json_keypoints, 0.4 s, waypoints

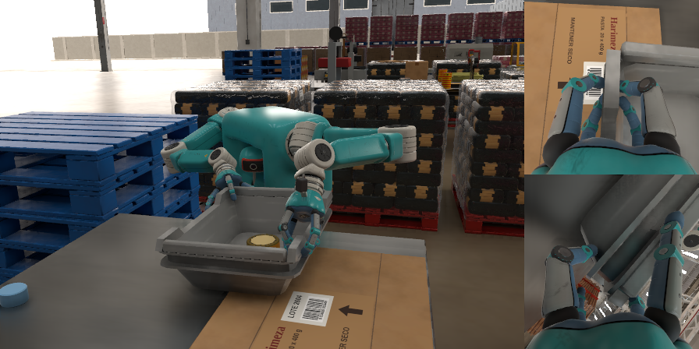R 319 325 1027, 25 91 -32, 26 26 93, 37, tips 0 -34 122, 85 0 118, 0 16 120, -75 0 122. L 368 722 1048, 49 46 -74, 86 -11 51, 10, tips 0 15 120, 20 0 122, 0 -8 120, -22 0 120. Camera 833 1444 1446, -46 -85 -27, -88 48 -2
{"right": {"points": [288.3, 215.1, 1065.3, 311.3, 317.2, 1000.0, 326.0, 331.9, 1053.2], "thumb": [0.0, -34.1, 122.1], "index": [84.8, 0.0, 117.7], "middle": [0.0, 16.4, 120.5], "ring": [-75.2, 0.0, 121.8]}, "left": {"points": [308.5, 666.5, 1136.6, 380.4, 720.5, 1055.8, 355.1, 723.7, 1040.9], "thumb": [0.0, 14.9, 120.0], "index": [19.7, 0.0, 122.4], "middle": [0.0, -8.1, 120.5], "ring": [-21.9, 0.0, 120.4]}}

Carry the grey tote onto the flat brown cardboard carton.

{"right": {"points": [291.2, 214.5, 1060.9, 301.8, 304.5, 954.2, 340.9, 342.6, 1087.9], "thumb": [0.0, -67.0, 123.3], "index": [92.8, 0.0, 112.0], "middle": [0.0, 68.4, 120.7], "ring": [-94.5, 0.0, 110.1]}, "left": {"points": [311.6, 666.0, 1132.6, 377.6, 720.3, 1047.8, 360.2, 722.9, 1038.3], "thumb": [1.0, 5.9, 115.5], "index": [-19.3, -2.0, 89.5], "middle": [6.0, 19.9, 95.0], "ring": [-3.5, -3.0, 112.5]}}
